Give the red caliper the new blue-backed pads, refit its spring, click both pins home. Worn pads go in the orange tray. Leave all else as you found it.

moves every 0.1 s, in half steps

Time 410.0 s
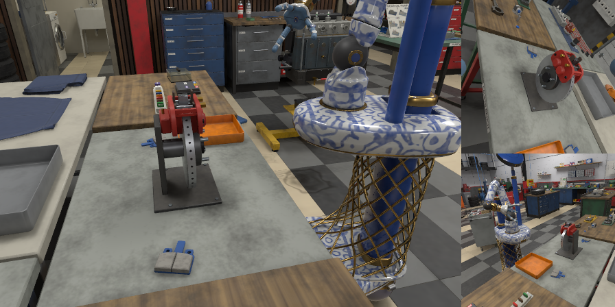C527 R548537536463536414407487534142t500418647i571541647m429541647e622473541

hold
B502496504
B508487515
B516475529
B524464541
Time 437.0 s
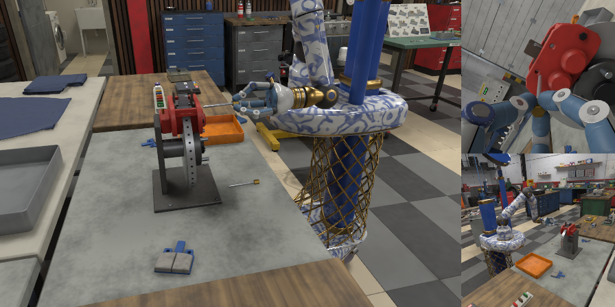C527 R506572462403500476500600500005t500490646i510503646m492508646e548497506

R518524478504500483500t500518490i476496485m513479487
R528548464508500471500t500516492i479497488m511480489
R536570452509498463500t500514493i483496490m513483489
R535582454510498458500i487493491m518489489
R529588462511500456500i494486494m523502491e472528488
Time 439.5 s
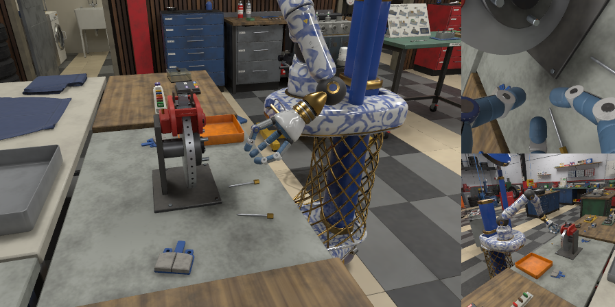C527 R517598447423561480559579514029t500477647i519511647m481511647e539499509

R459390517
R453400518500500503500
R449410518
R443418519
R436424521500502503500
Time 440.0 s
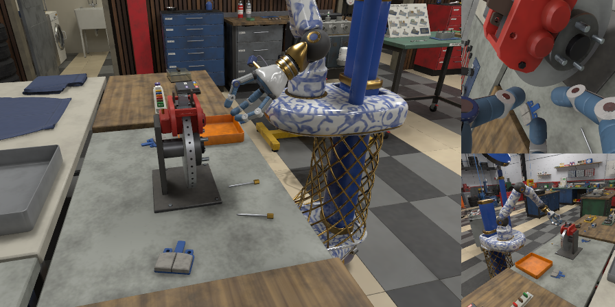C527 R503572452423560480559580515030t500477647i520512647m480512647e542483529

R428430523
R422436524502500501500
R421442525502500501500
R421446525500500503500
R429464518
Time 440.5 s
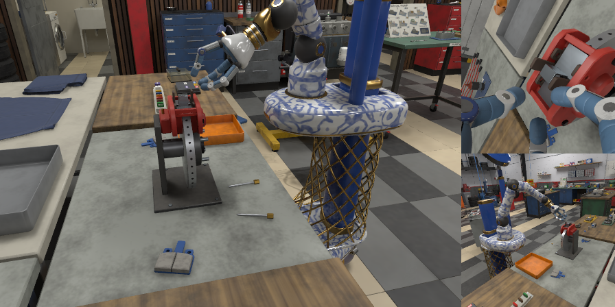C527 R482554458422560481558580515030t500477647i520512647m480512647e545477541

R439486511
R456506503e474510502
R473516500
R487512498
R497506498
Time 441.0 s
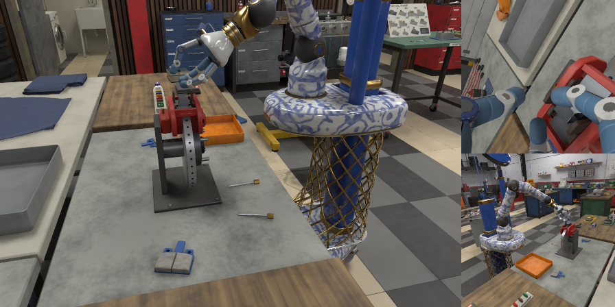C527 R471555459422559481558580515030t500477647i520512647m480512647e540479541

hold
hold
R502514501502498501500
R504528501503498502500
R503534500503498502500
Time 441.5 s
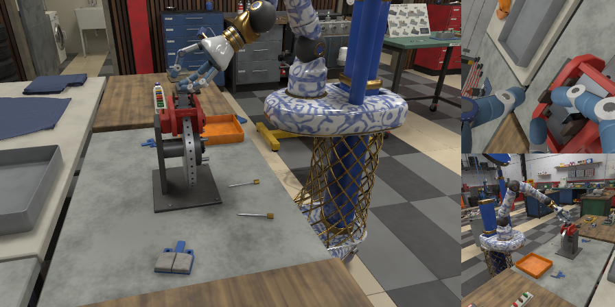C527 R472558460421559481556581516030t500477647i520512647m480512647e539480540

R503534500504498501500
R502528501
R500520500t500503500i497498500m503498500
R500510500t500505500i495497500m505497500
R500502500497500500500t500505500
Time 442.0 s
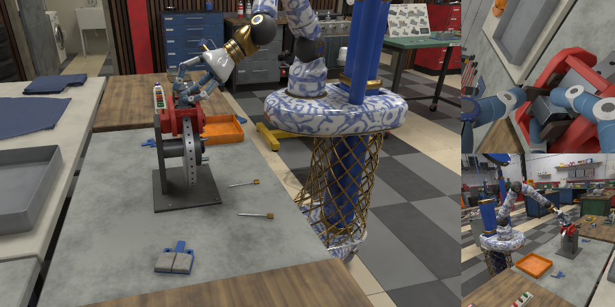C527 R472565459421559481556581518025t500480647i518511647m482510647e536482538

Rt500505500i495497500m505497500
R499500502498502499500t500505500i495497500m501500500
Rt500505500i499500499
R500498500498502499500t500505500i500500499m501500499
Rt500505500
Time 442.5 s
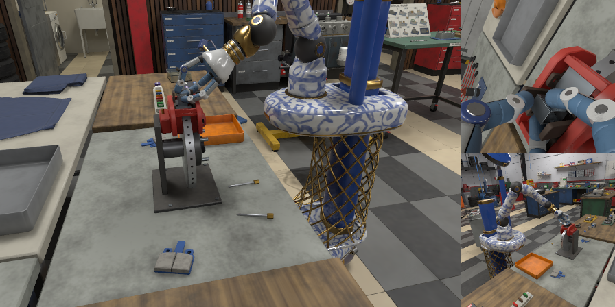C527 R472565459421559481557581516017t500487647i515509647m483509647e536482538

R500500500497500500500t500505500
Rt500505500
R500498503498502499500t500505500
Rt500501499i497499499m504498498
R500500500t500503497i493496497m509495496
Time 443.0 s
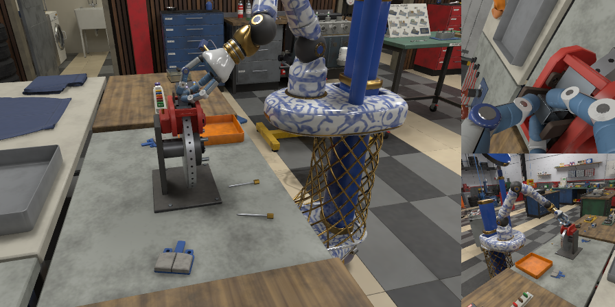C527 R472565460421559481557581514013t500493647i515509647m483509647e536482538

Rt500502498i494497498m507496497
Rt500503498i494497497m507497497
R500496500t500504498i492497496m509497496
R500488500
R502476501
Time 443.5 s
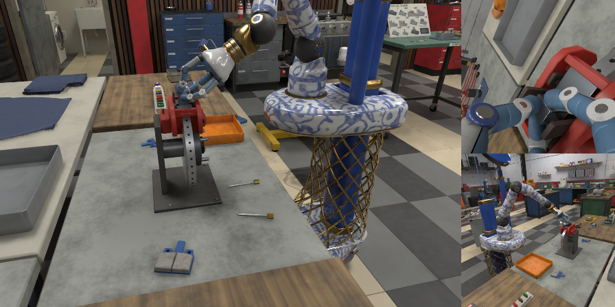C527 R472564459421559481557581514010t500494645i514507646m484508646e537482538

R502462501t500502499
R502452501
R505446506i492498497
R512450514
R535466534500500503500
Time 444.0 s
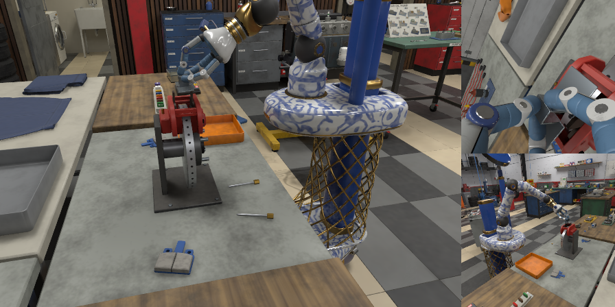C527 R473551461422559481557581514010t500494645i514507646m485508646e543477543

R557484555t500503499i491497496m510496496
R570500567500500503500t500504498i490496495m511495495
R571516569500500503500i488496494m512495494
R559544561499500502500
R548574551499500502500
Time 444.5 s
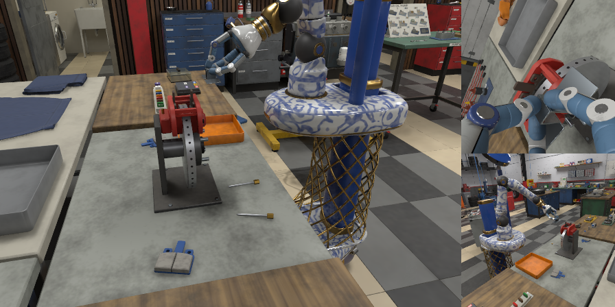C527 R490554478420556480554583514009t500495645i514507646m485508646e562470553

R530594533500502503500t500504498
R518602520500502503500t500501499i492498496m509497496
R509606511499500502500
R506606509e398552433
R504608505499500502500
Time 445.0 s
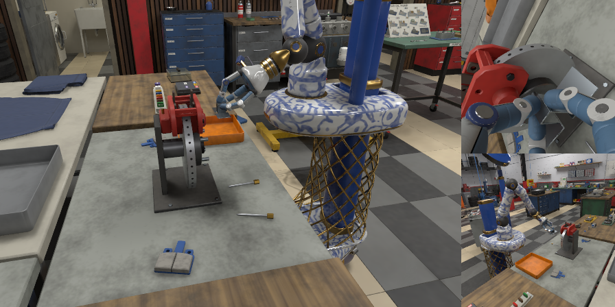C527 R496581484418554480552584513010t500494645i514507646m485508646e543478540

R500606503
R502604504499500502500
R502602504i491498496
R500590503
R500578503499500502500
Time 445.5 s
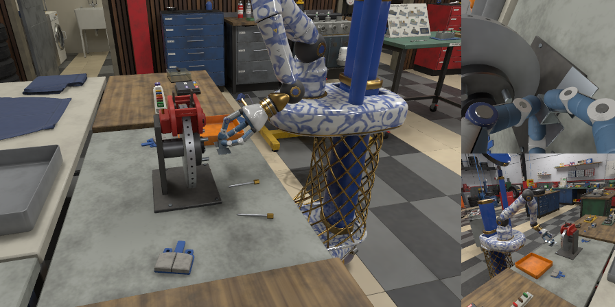C527 R496609485417552480551585512010t500494645i514507646m485507646e523502520

R500570503t500503499i489497496m511497495
R500564500t500501500i491498497m510497496e475566470
R499548502t500502499i490498496m511497495
R500530503t500501500i491498496m510497496
R502518501
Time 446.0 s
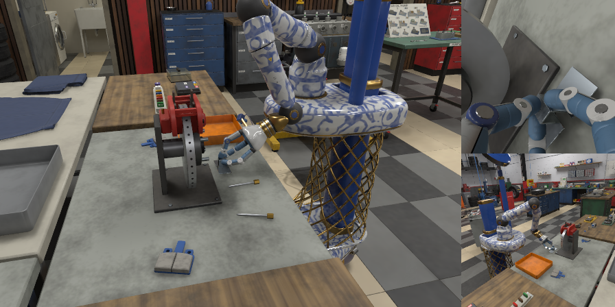C527 R496625485417551480550586512010t500494645i514507646m485508646e517517512

R500512500
hold
hold
hold
R500500500t500501500i495499498m505499498
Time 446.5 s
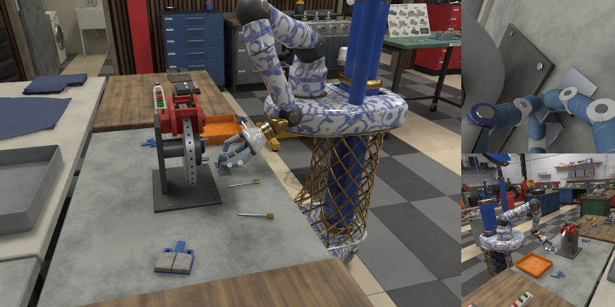C527 R496626485417551479550586512010t500494646i514507646m485508647e517519511

Rt500499500i499500500m501500500
R500500500498500499500i501501500m499500500
Rt500498500i501501500m499501500
R500498500498502499500t500497500i502501500m498501500
Rt500497500i502502500m498502500
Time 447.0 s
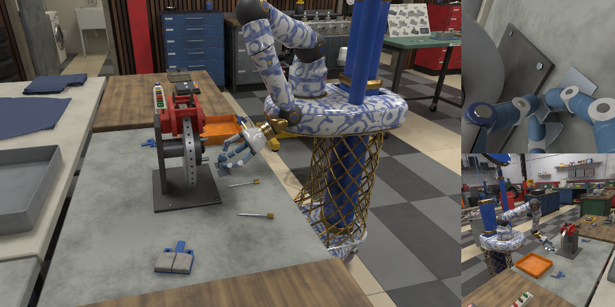C527 R496626485417552479551586511014t500492646i516508646m483509647e517519512

R500500500t500487501i507505500m494504500
Ri505504500m496503500
Ri503502500m498502499
R502496501t500496500m501500500
R504480501502498501500t500497500i499500500
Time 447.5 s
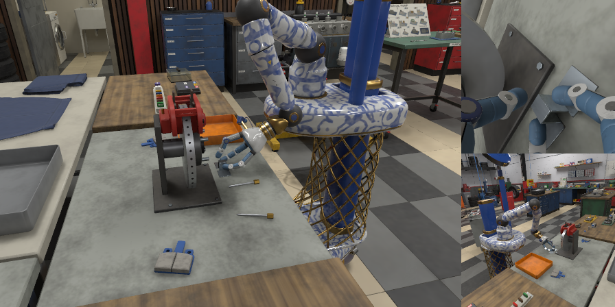C527 R496626485417552480551586511030t500479647i521512646m479512646e517519512

R506460502500498500500t500499500i498499500m502499500
R506432502495504489500t500503499i497499499m503499499
R503410500490510476500t500508497i492496496m508496496e524386588
R494400498483516461500t500501499i499500499m502499499
R485398494476520451500t500503499i495497498m506497498
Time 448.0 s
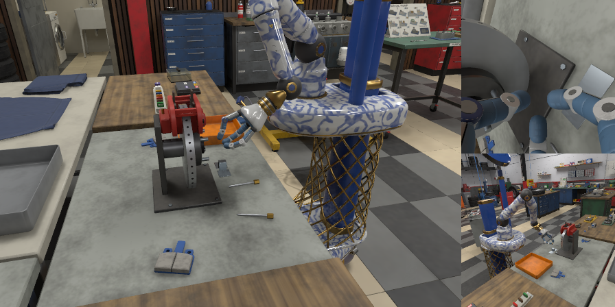C527 R497607485425564481565576501019t500483645i516509644m485509644e523494530

R485398494474522447500t500496502i502501502m497502502
R485400494475522446500i502501502e593416612
R484404488474522447500e569448590
R479412485473520452500e532476576
R474416482472520449500e483500576
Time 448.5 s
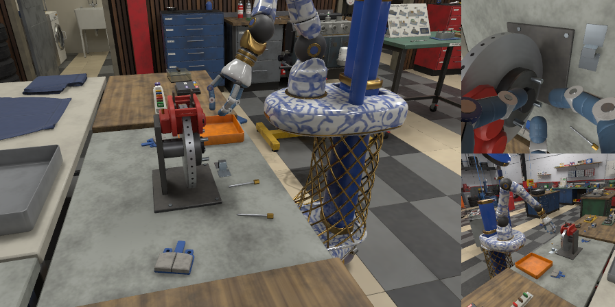C527 R494582482458587475589534469025t500479647i518510646m482511646e542475558

R468414480472522446500e442522582
R461416475470524445500e414544577
R455420471469524444500e404558560
R445430464469522444500
R438442459470522445500
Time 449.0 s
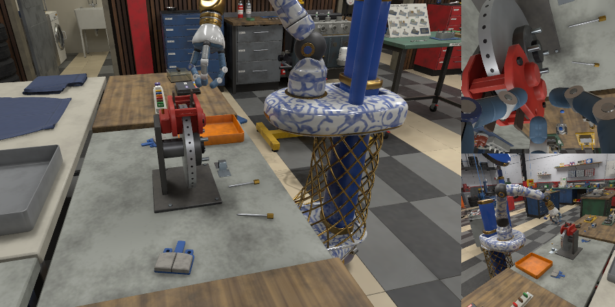C527 R484560474496589455582477448026t500479647i518510646m482511646e522486574

R446464459475520453500
R458488463481516465500
R475508473488510479500
R492522484
R499518494497500498500
